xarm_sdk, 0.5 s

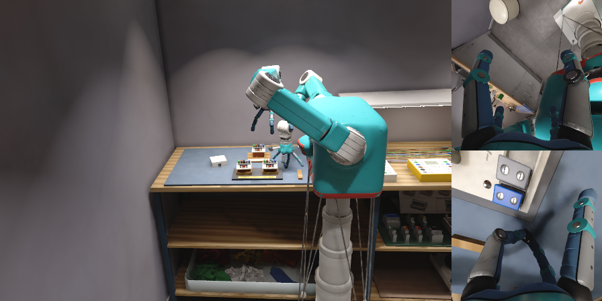R 198 -449 43, -1 1 -100, -43 -90 0, 11, tips 0 -12 121, 92 0 112, 0 13 122, -93 0 111. L 272 59 426, 1 50 -87, -1 -87 -50, 126, tips 0 73 123, 73 0 123, 0 -73 123, -73 0 123. Base. Camera 272 1370 864, 13 -92 -37, -99 -11 -7
right.set_servo_cartesian([197.9, -449.4, 42.5, -179.8, 0.5, -25.5])
right.set_gripper_position(74)
right.move_thumb(0.0, -11.5, 121.4)
right.move_index(92.2, 0.0, 112.1)
right.move_middle(0.0, 12.8, 122.2)
right.move_ring(-92.7, 0.0, 111.3)
left.set_servo_cartesian([271.6, 59.5, 425.5, -150.3, -0.2, -0.6])
left.set_gripper_position(850)
left.move_thumb(0.0, 72.7, 123.1)
left.move_index(72.8, 0.0, 123.1)
left.move_middle(0.0, -72.8, 123.1)
left.move_ring(-72.8, 0.0, 123.1)
base.move(0.0, 0.0, 0.0)

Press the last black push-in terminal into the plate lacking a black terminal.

right.set_servo_cartesian([242.2, -431.9, 122.1, -179.9, 0.4, -8.4])
right.set_gripper_position(1)
right.move_thumb(0.0, 21.0, 92.1)
right.move_index(84.7, 0.0, 117.3)
right.move_middle(0.0, -30.5, 71.1)
right.move_ring(-82.9, 0.0, 118.4)
left.set_servo_cartesian([271.3, 59.9, 425.6, -150.3, -0.1, -0.6])
